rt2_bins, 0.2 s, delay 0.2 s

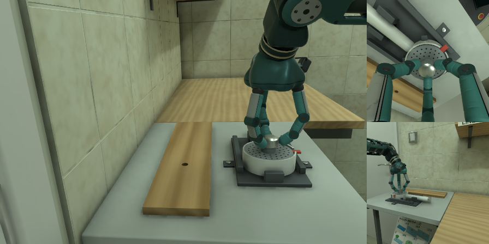R 383 50 869, -1 0 -100, -46 89 1, 31, tips 0 -24 152, 19 11 151, -22 12 152. Base. Camera 358 556 1064, 34 -88 -31, -94 -35 -4

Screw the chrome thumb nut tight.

0 128 128 127 128 129 67 238 128 133 125 121 124 122 135 124 123 128 128 128
